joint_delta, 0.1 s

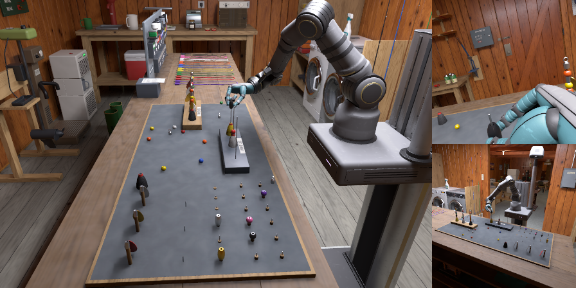R joints -1 37 -52 123 110 89 -75, 456 -121 154, 35 80 -48, 93 -34 12, 4, tips 13 27 104, 13 50 106, 6 37 58. Torso joints 581. Base. Camera 572 907 535, -5 -88 -46, -100 6 0

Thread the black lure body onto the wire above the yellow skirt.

R534561543490536519457496t501505500i501495499m500500501 B500500500
